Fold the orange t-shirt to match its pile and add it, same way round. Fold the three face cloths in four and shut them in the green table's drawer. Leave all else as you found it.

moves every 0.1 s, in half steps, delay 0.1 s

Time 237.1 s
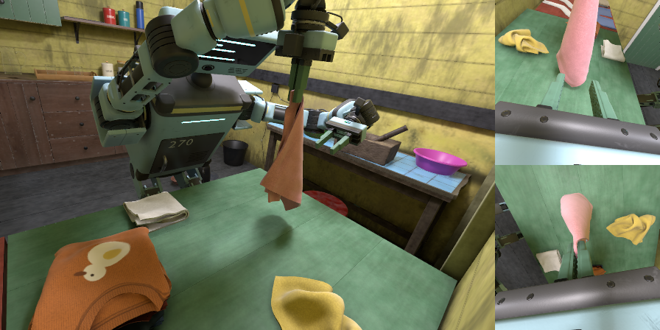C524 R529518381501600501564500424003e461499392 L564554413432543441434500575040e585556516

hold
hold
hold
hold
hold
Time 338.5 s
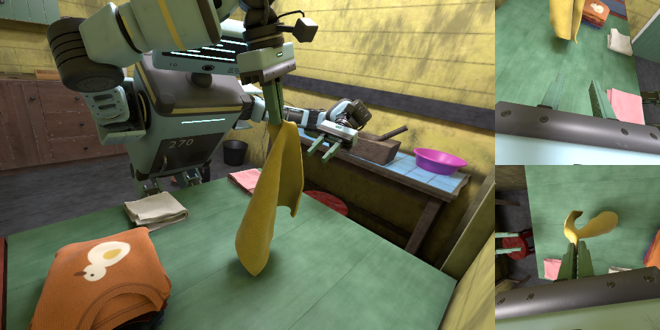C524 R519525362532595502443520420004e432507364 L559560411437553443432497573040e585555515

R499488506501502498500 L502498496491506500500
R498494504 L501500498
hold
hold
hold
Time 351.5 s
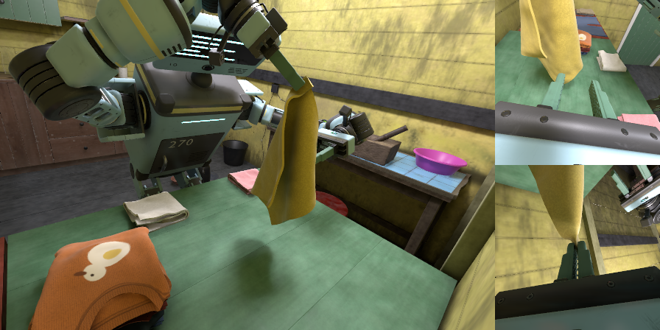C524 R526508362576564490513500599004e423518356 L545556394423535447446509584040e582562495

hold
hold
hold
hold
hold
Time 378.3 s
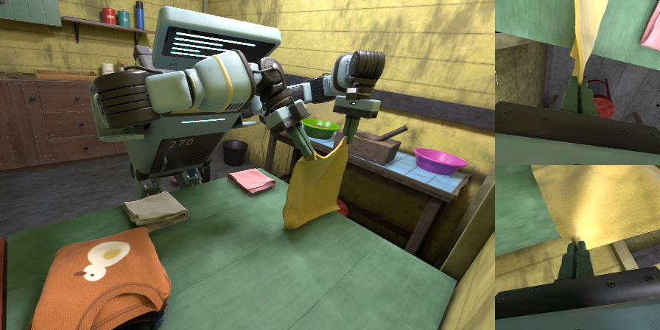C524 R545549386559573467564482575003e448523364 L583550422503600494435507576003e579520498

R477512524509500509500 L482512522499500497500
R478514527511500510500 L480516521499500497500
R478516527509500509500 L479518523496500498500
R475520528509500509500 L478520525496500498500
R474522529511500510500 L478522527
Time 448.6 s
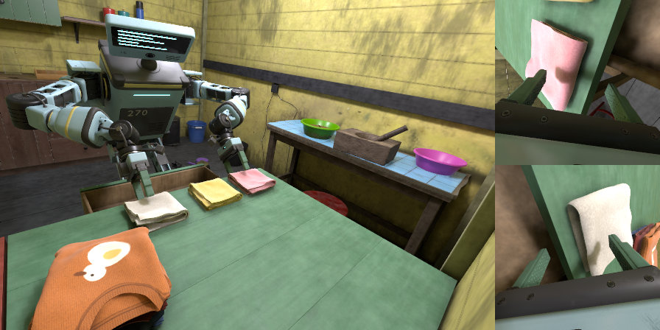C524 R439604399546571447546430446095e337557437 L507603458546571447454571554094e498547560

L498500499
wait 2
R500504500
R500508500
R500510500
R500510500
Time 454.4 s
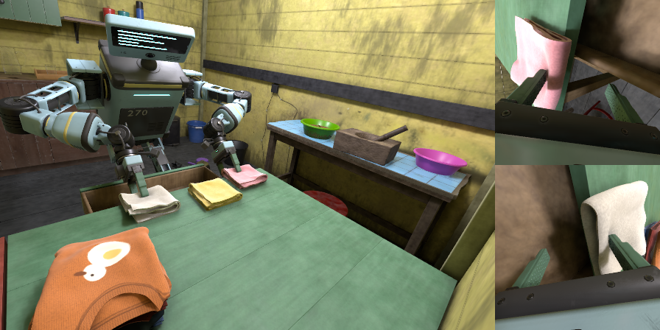C524 R431610408547570446546429447095e329561437 L499610466546570446454571553095e500552565

hold
hold
R500500500500500500500 L499502502498500499500
R501498498496500498496 L502498501496500495496
R505494496492500494500 L503496499493500492500
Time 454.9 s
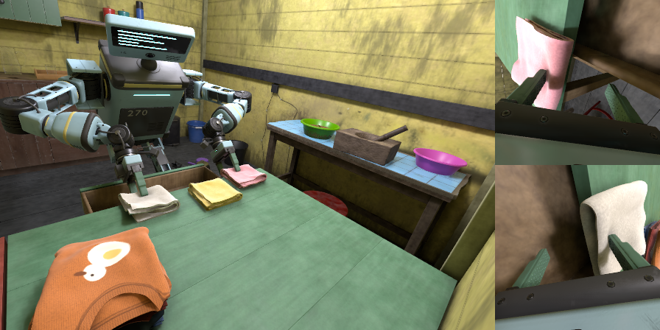C524 R431610408547570446545428447095e329561437 L499610467547569445455572552095e501552566

R505492494488500489491 L504492497489500490489
R505488494486500488500 L505490496488500489500
R505488494486500488489 L505488496486500488489e501502503
R506486492485500486500 L505486496484500487500
R506488492483500485490 L505486494483498485490
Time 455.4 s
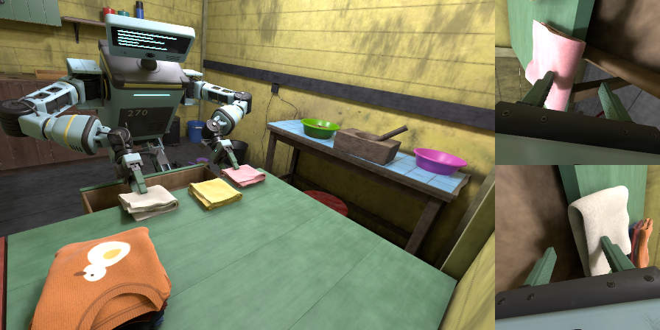C524 R432607407553557438538418457072e327564438 L500607466553558438463582544072e501553567

R506486492482500486500 L505488494483498485500
R506486492484500487492e495508502 L506486492482500486492
R506488492487500486500e499508502 L507488495486500488500
R505490494488500489496 L505490494488500489496
R505492496488500492500 L503492495489500490500
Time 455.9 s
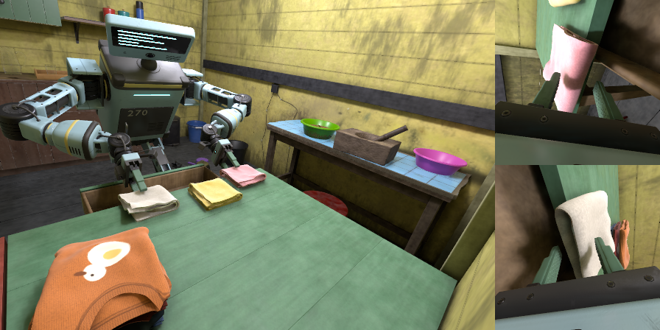C524 R434604405560541431527409469050e325567439 L501604464560541431473591531050e501557567

R504494497492500494500 L504494497492500494500
hold
hold
hold
R500500500500500500486 L500500500500500500486
hold
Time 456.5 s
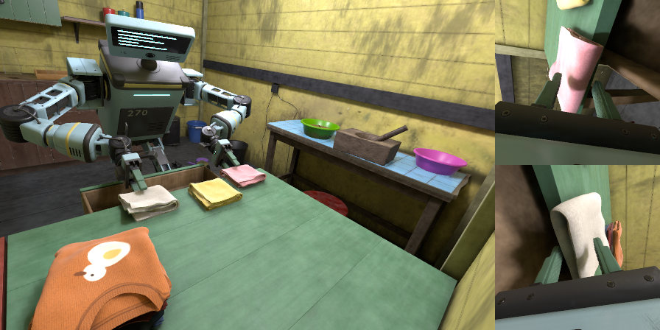C524 R435603404561535429523406474050e325569439 L502603463561535429477594527050e501558567

hold
hold
R500500500500500500486 L500500500500500500486
hold
R500500500500500500497
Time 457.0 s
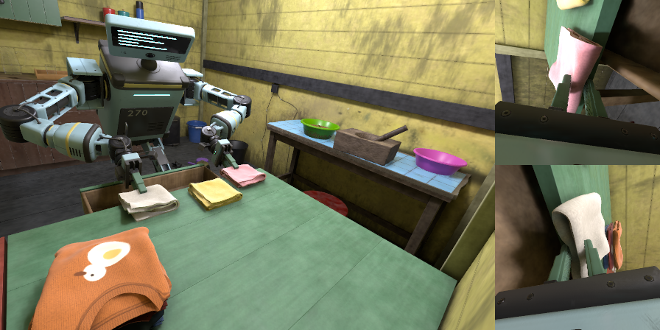C524 R435603404561535429523406474022e325569439 L502603463561535429477594526022e501558567

R500500500500500500490
R500500500500500500490 L500500500500500500490
R500500500500500500492 L500500500500500500490
R500500500500500500492 L500500500500500500493
R500502500500500500493 L500502500500500500493
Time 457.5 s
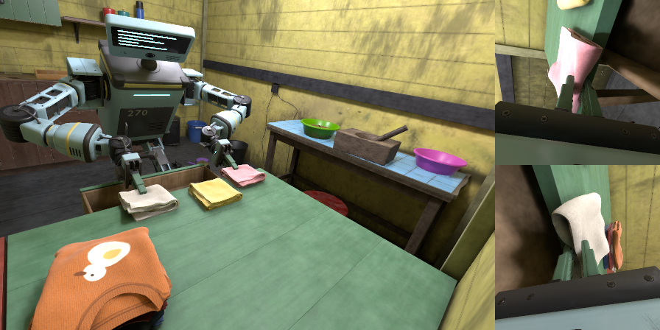C524 R435603404561535429523406474013e325569439 L502603463561535429477594526010e501558567

R500502500500500500493 L500502500500500500495
R500500500500500500494 L500502500500500500495
R500500500500500500494 L500500500500500500495
R498500499500500500494
R498502499500500500494
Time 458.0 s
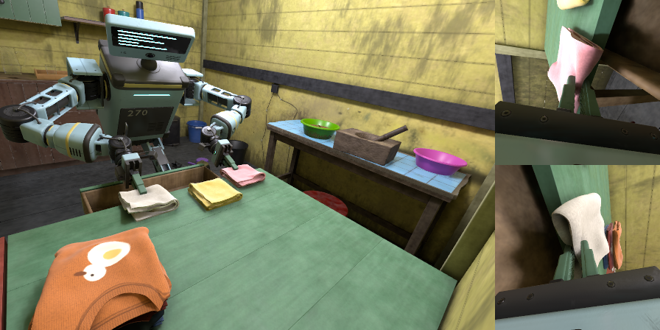C524 R435603404561535429523406474010e325569439 L502603463561535429477594526009e501558567

R500502500500500500495
R500502500500500500495
R500502500502500501495
hold
R500500500
hold
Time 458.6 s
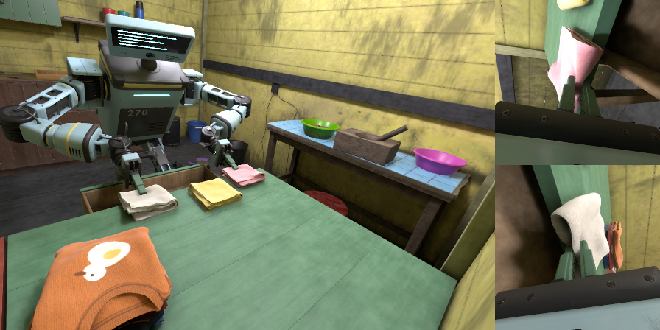C524 R435603404561535429523406474009e325569439 L502603463561535429477594526009e501558567

hold
R499498502 L497496501502500501500
R495494504502500501500 L495490504504500502500
R495488506504500505500 L494482508504500505500
R494484508506500505500 L493478510506500505500
R492480512506500505500 L490472511508500506500e504468502
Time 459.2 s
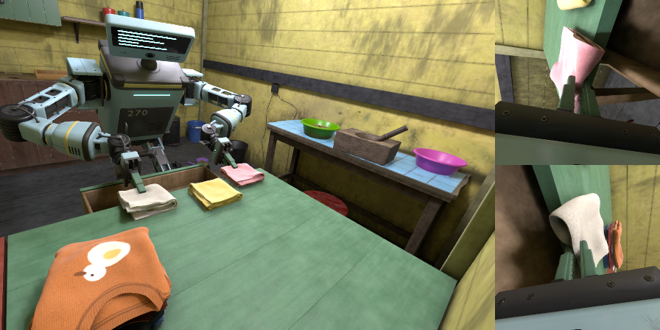C524 R434601405560538430525407472009e324567439 L501600465560538430475592529009e502556568

R489478512506500505500 L486472513510500507500
R488476510506500505500 L486472515511500510500
R489480512506500505500 L484472514511500510500
R488480514508500506500 L480470512511500510500
R488478514510500507500 L476470512510500507500
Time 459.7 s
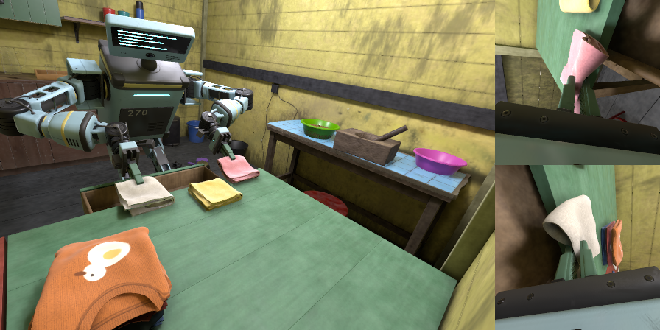C524 R431595409558545432529411466009e322562438 L497593468557549434468587537009e503547570

R486476513510500507500 L474472511510500507500
R485476512507500508500 L473474509511500510500
R485476512507500508500 L472480506511500510500
R486476513508500506500 L472484502509500509500
R486478511510500507500 L474492498510500507500
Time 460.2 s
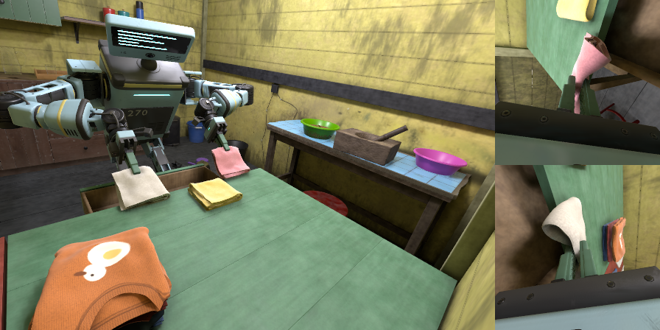C524 R427589412555553436534415460009e320558438 L491586471553558438462581544009e502543569

R484482510510500507500e492474498 L474498494510500507500e489484481
R484488510509500509500 L471500490509500509500
R485494508509500509500 L469500486509500509500
R486498506508500506500 L467500485508500506500
R485498503508500506500 L466500483508500506500
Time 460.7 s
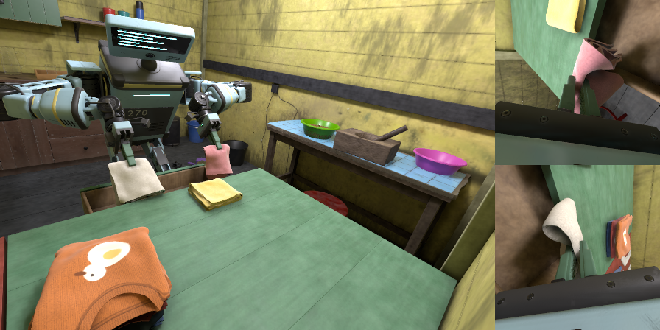C524 R423585415551562440540422453009e318552437 L482585468548567444456574551009e498539561

R485500503509500509500 L466500483508500506500
R484500501509500509500 L469500482508500506500
R485500499510500507500 L472502481506500505500
R484500496510500507500 L474506480
R486504493508500506500 L476508477503500504500
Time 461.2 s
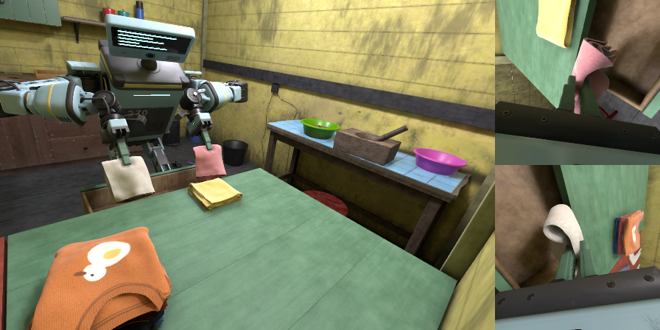C524 R419585415547569445545428447009e316551438 L474585464545573448452569555009e494539555

R488506489508500506500 L477510475503502504500e480498474
R489510486506500505500 L480512477503502504500
R492514485504500505500 L484510478503500504500
R493516487504500505500 L488508485
R496510491 L492506489502500501500
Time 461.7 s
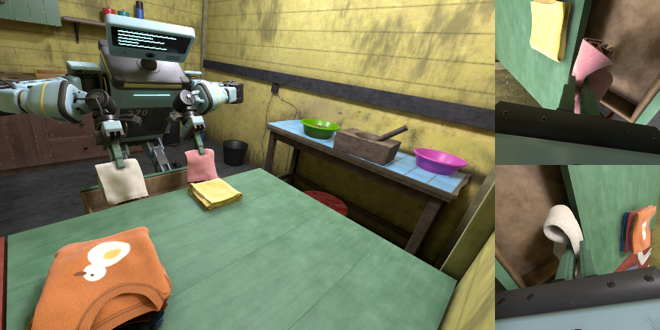C524 R416587412544574449548433443009e314550438 L468588457543575450451566557009e488540548

R500504496
hold
L500500500
hold
hold
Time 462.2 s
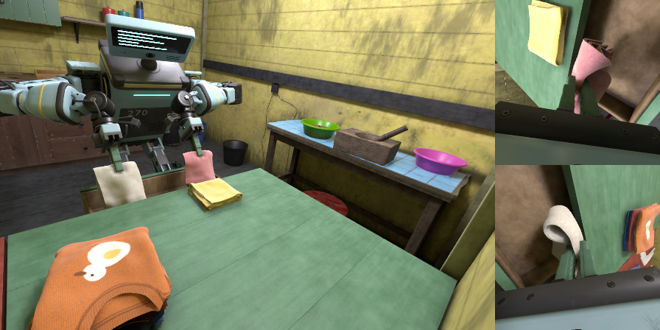C524 R415589411543575450549434443009e314551438 L467589456543576450451566557009e487540546

hold
hold
hold
hold
hold
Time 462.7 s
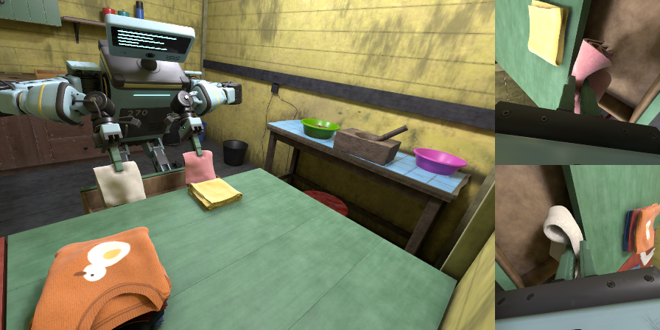C524 R415589411543575450549434443009e314551438 L467589456543576450451566557009e487540546

hold
hold
hold
hold
hold
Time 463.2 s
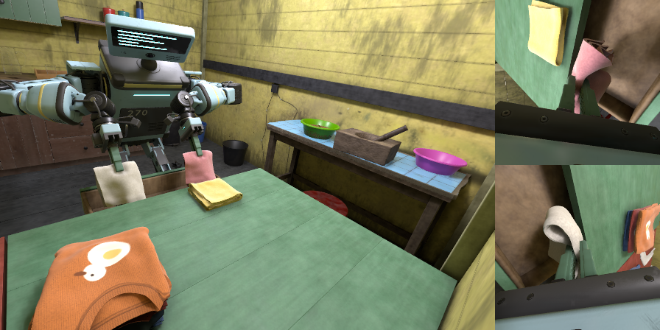C524 R415589411543575450549434443009e314551438 L467589456543576450451566557009e487540546

hold
hold
hold
hold
hold
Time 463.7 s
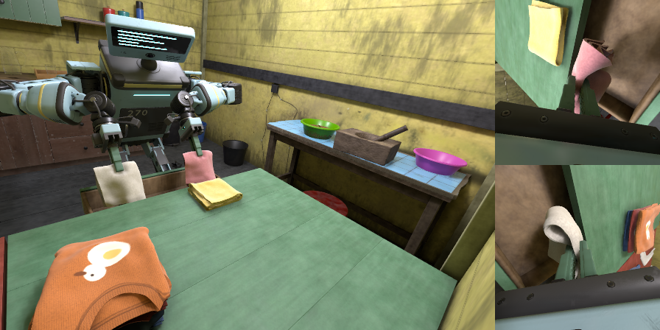C524 R415589411543575450549434443009e314551438 L467589456543576450451566557009e487540546

hold
hold
hold
hold
hold
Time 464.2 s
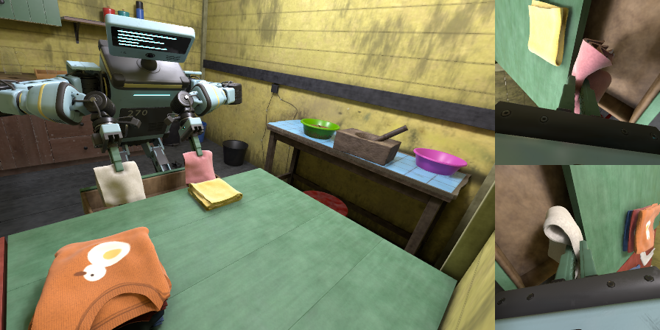C524 R415589411543575450549434443009e314551438 L467589456543576450451566557009e487540546

hold
hold
hold
hold
hold
hold
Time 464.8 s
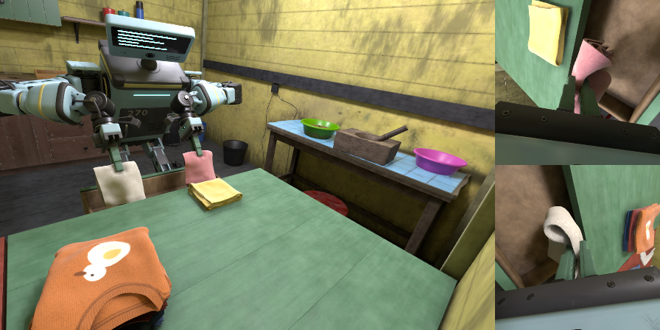C524 R415589411543575450549434443009e314551438 L467589456543576450451566557009e487540546

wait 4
R501502498500500500500 L503500499498500499500
R502506496498500499500 L505502496497500496500
R505510494496500495500 L505506494496500495500
R507514490492500494500 L507508490494500495500
R510516489490500493500 L510512489490500493500
R511516488491500491500 L510514489488500492500
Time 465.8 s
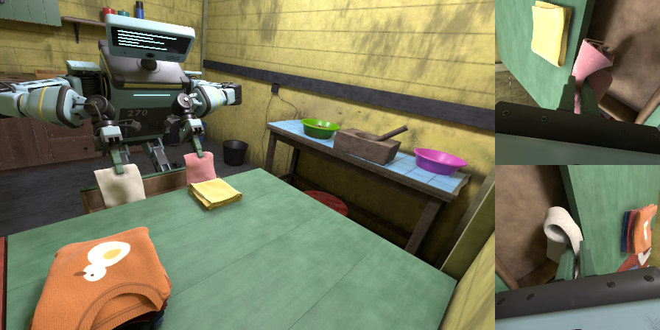C524 R416591409545572447547431445009e314552438 L469590454545572448453569555009e487541546

R511518488491500491500 L511514488489500490500
R510518485488500492500 L511514488489498490500
R512520486488500492500 L511514488489498490500
R514520487489500490500 L511516488489500490500
R511520488489500490500 L511516488488500489500
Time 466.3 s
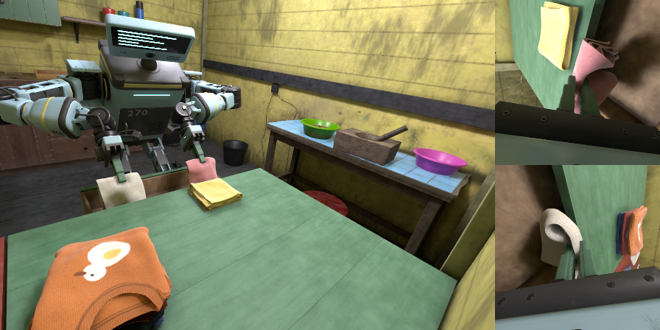C524 R419596406550563441541422452009e314557438 L472594451551563441459578547009e487545545

R511520488489500490500 L511516488487500491500
R511518488489500490500 L509516487488500492500
R511518488490500493500 L508516488493500492500
R507514490492500494500 L506512492494500495500
R505508494494500495500 L506508496494500495500
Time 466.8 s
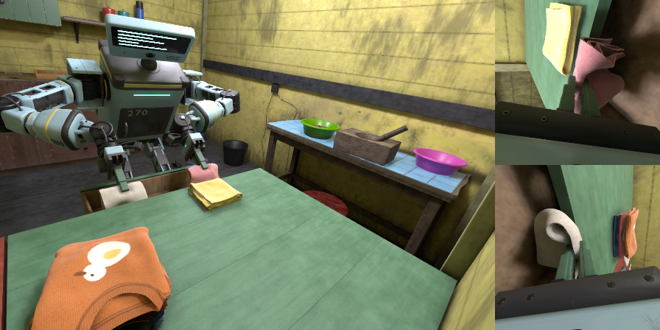C524 R423601402555554436535416460009e315562439 L474598448556553436466585540009e486550544

R504502497
hold
hold
hold
R498500499498500499500 L501500498
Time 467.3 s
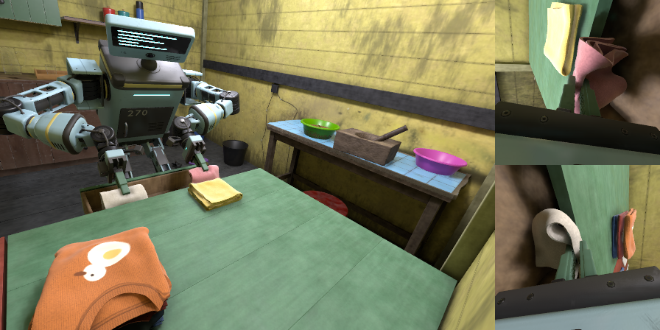C524 R423602401556551435533414462009e316563439 L475599447557550435468587538009e486551544

Re498494499
R500500500
hold
hold
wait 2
R499502502500500500500 L499500502501500503500
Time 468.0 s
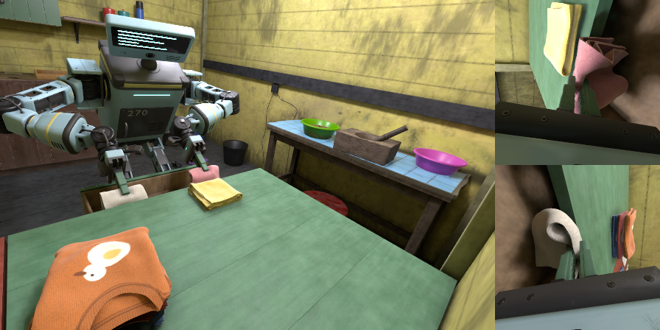C524 R423602401556550434533414462009e316563439 L475599447557550435468587538009e486551544

R498504504504500502500 L496502503503500504500e500490500
R495506506506500505500 L495504504506500505500
R492508507508500506500 L492506507508500506500
R490510511510500507500 L491506509509500509500
R488508514511500510500 L489506512511502510500
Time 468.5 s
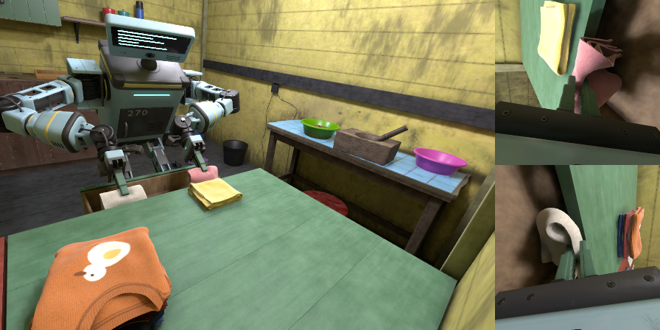C524 R421604403554557438537418456009e315561439 L473601449554557438463582543009e486550544

R486506515511500510500 L488506514511502510500
R485506517511500510500 L487506516512500511500
R485504517512500511500 L485506517512500511500
R484504519512500511500 L484506519512500511500
R483506520512500511500 L483506520512500511500
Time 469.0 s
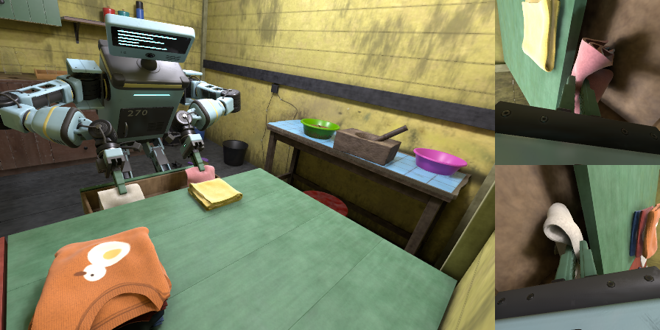C524 R418606407548567444544426449009e315559439 L470602452548567444456574551009e487549545

R482506522512500511500 L484506519512500511500
R483506520512500511500 L484508519512500511500
R483506520512500511500 L483510520512500511500
R483508520511500510500 L483512520511500510500
R484510519511500510500 L484512519512500508500
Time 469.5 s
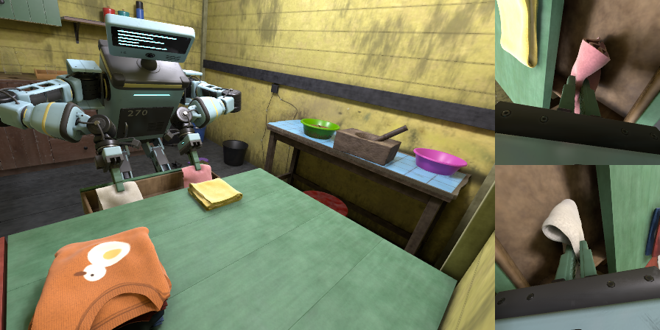C524 R413607413542577451550436442009e313558439 L465604458541577452449563558009e487549546

R484512519512500511500 L484514519513500509500e500496500
R484514519512500511500 L484518519512500511500
R484516519512500511500e503494499 L485522517512500511500
R485520517512500511500e501490498 L486524518512500511500
R487522516512500508500e503498499 L486524515511500510500
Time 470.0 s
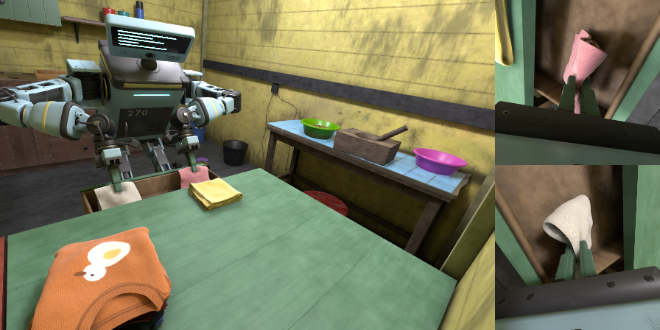C524 R408611418534585460555447436009e313557439 L461609463534586461444552565009e487550546

R490522515512500508500 L489524512509500509500
R492518512510500507500 L491520509508500506500
R495512506506500505500 L495516506506500505500
R496508503
L499502502
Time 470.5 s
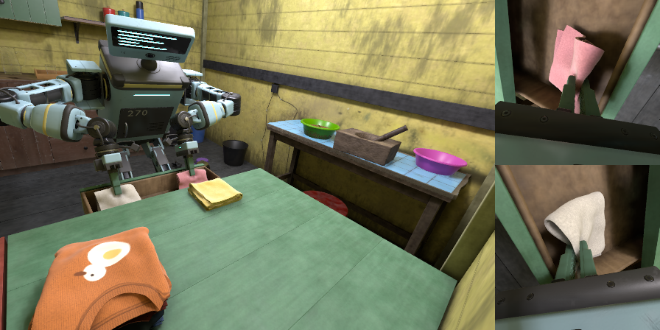C524 R406616421529589466558455432009e313557438 L459615466528590467441544568009e487553546

hold
hold
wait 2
R500504500501500503500 L500504500502500501500
R501508498503500504500 L501510498
R504514497504500505500 L504516497504500502500
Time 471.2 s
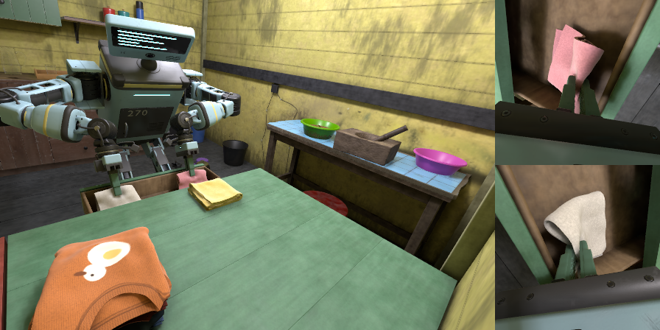C524 R406616421528590466558456432009e314557438 L459615466528590467441543568009e487553546

R505516496504500505500 L504520497504500505500
R505518494504500505500 L505522496504500505500
R506520492506500505500 L505522494505500503500
R509520491 L506522492505500503500
R509518491505500503500 L507522490503500504500
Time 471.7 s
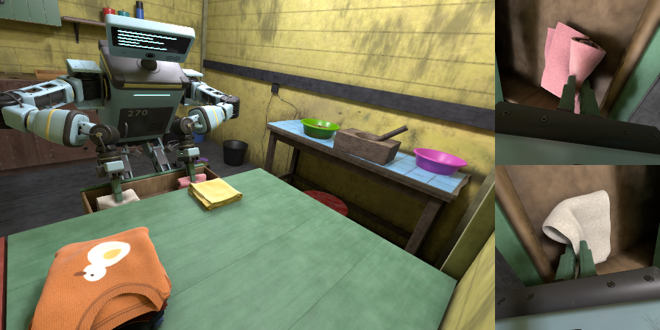C524 R408622419525592470560461430009e318559438 L460622464526592471440539570009e486557545

R509516491 L510518489503500504500
R510514489504500502500 L510516489503500504500
R507512490503500504500 L507512490503500504500
R505508494 L506508492
R502506496
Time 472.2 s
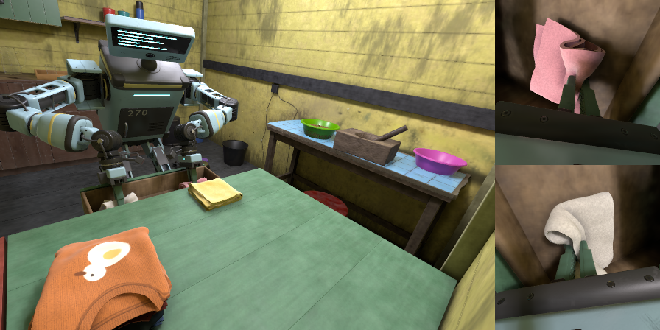C524 R410625417523593473561464429009e321560438 L462625462524593473439536571009e484559544

hold
L500502500
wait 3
L501502498
L501504498
hold
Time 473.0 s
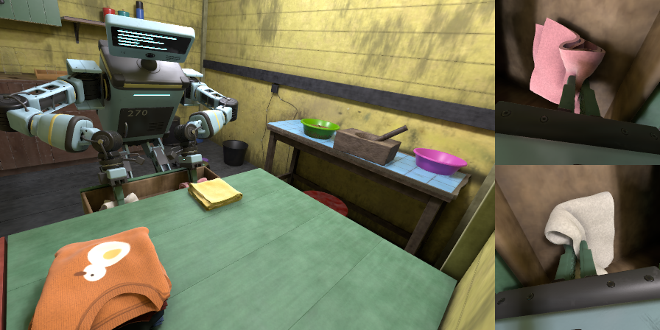C524 R410625417523593473561464429009e322560438 L463625461524593473439536571009e484559544

hold
hold
R502504496 L501502498
R505504494 L502502496502500501500
R509504491 L505502496
R511504488 L505502494
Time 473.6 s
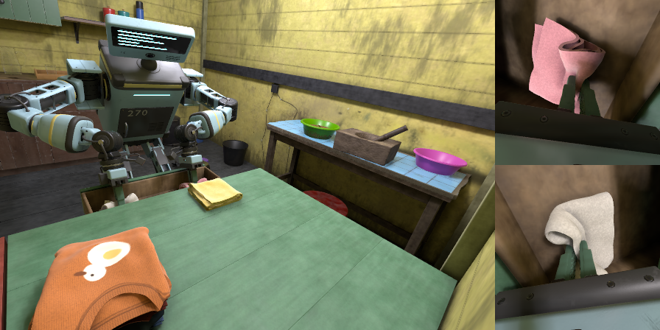C524 R411625416523593473561464429009e322560438 L463625461524593473439536571009e484560544

R511504488 L505502494
R511504488 L505502494
R510504489 L504502493
R506504492502500501500 L503502495
R505504496
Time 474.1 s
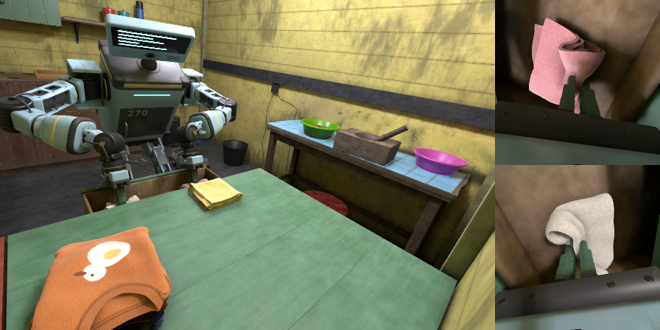C524 R414625413523593473561464429009e325561437 L464626459524593473439536571009e483560543

hold
hold
hold
R497502501 L499498502502500501500e499490497
R496498503502500501500 L498494504504500502500
R495494506504500502500 L495492504504500505500
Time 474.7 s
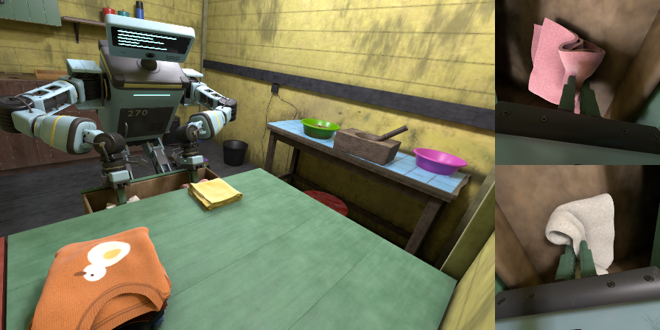C524 R414625413523594473561465429009e326560437 L464625460524593473439536571009e483558543

R491490509505500503500 L494490508504500505500
R489492512505500503500 L493490510504502505500
R488494514506500505500 L490492511506500505500
R488496514506500505500 L490496511506500505500
R488496514506500505500 L490496511506500505500
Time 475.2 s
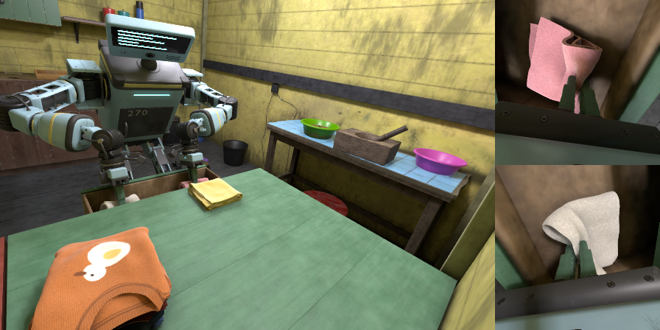C524 R412623415521595477562469428009e324559437 L462623462520595477438531572009e484557543

R486498515508500506500 L492498512506500505500
R488498514506500505500e498492499 L491498509506500505500
R490500511504500505500e498492499 L492500507504500505500
R494500508e498494499 L495500506503500504500
R495500504504500502500
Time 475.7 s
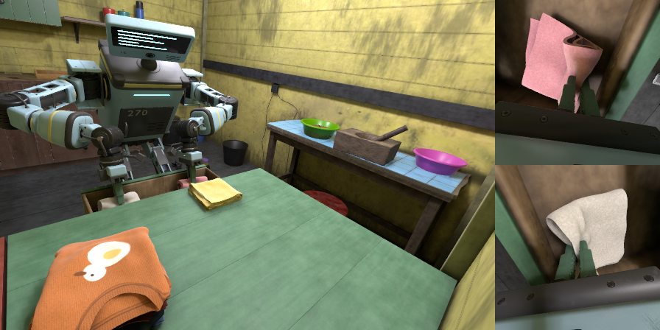C524 R408622419517597481563475427009e323558437 L460622464516597481437524574009e484557543

L500500500502500501500
L500500500
hold
hold
hold
R499502502
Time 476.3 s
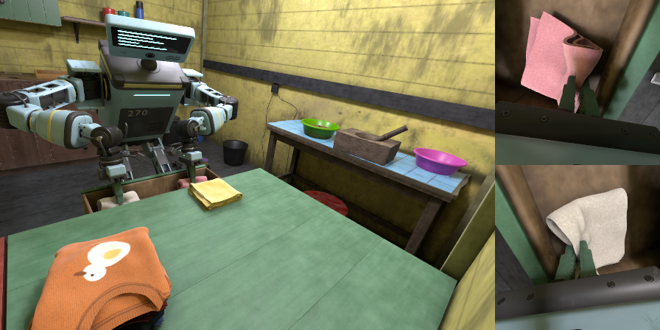C524 R408622420516597482563476426009e323558437 L460622465515597482437524574009e484557543

R499502502500500500517 L500500500500500500517
hold
hold
hold
hold
hold
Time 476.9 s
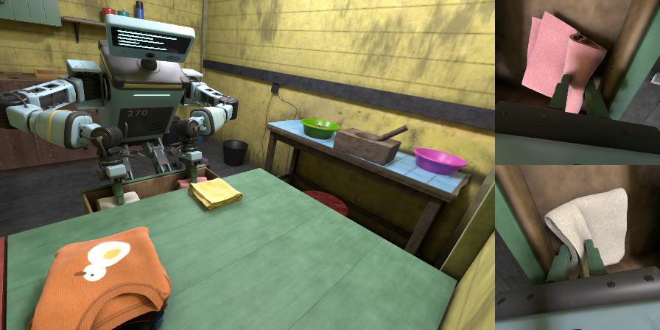C524 R408622420516597482563476426026e323558437 L460622465515597482437524574025e484557543

R500498500
R500494500 L499496502
R499490502 L497492501
R496484503497500501500 L496484503498500499500
R496480503 L496478503
R498476504498500499500 L498474504499500497500
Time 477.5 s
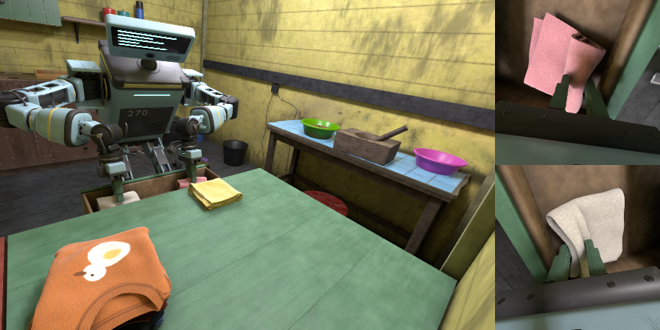C524 R407620420516597481563475427026e322557437 L459620465516597481437524574025e484557544

R497472505498500499500 L498472504497500496500
R497470505496500498500 L497470505496500495500
R497470505496500495503 L497470505496500495503
R498470504496500495500 L500470504496500495500
R500472504496500495500 L500470504496500495500e506476505
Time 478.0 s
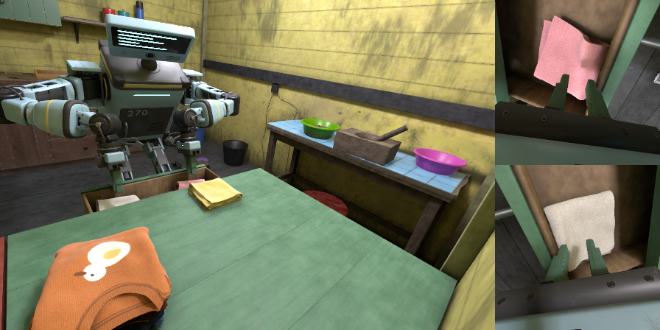C524 R407611421519596478562471427029e319554437 L459611466519596478438530573029e486552545

R502474505495500497500 L500474504496500495500
R502476505495500497500 L500476504496500495500
R501482503496500495500 L500482504496500498500
R501488503 L501486503
R500494500 L502492501498500499500
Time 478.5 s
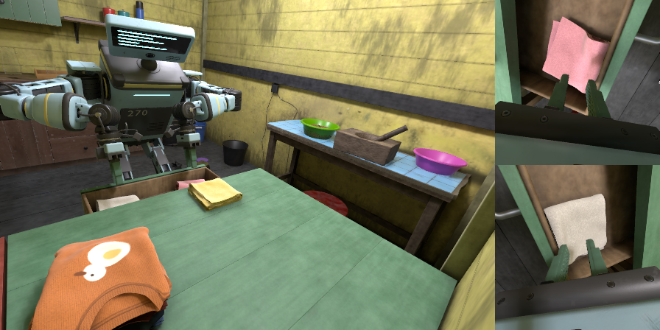C524 R407606423522594474561466429029e318552437 L459606467522594474439534572029e488548546

R500498500
hold
hold
R508498502498500499504 L503496504500500500504
R520494506495500497511 L504490509500500500509
R531490509494500495500 L509482513499500497500
